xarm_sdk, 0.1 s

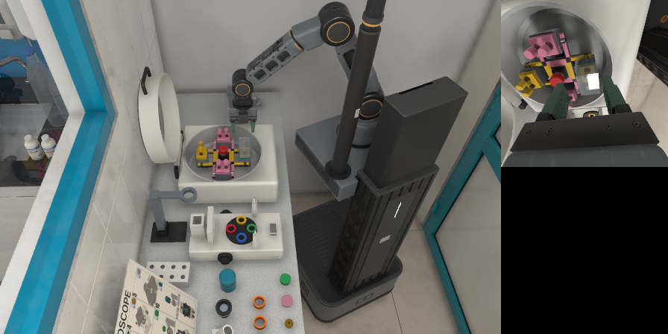R 220 392 211, -2 2 -100, -38 -92 -1, 57. Base. Camera -785 834 1228, 60 -28 -75, -43 -90 0
arm.set_servo_cartesian([220.3, 391.6, 210.6, -179.4, 1.5, -22.4])
arm.set_gripper_position(514)
base.move(0.0, 0.0, 0.0)

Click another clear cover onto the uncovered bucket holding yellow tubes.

arm.set_servo_cartesian([273.4, 378.3, 211.5, -179.7, 4.6, -22.0])
arm.set_gripper_position(587)
base.move(0.1, 0.0, 0.0)
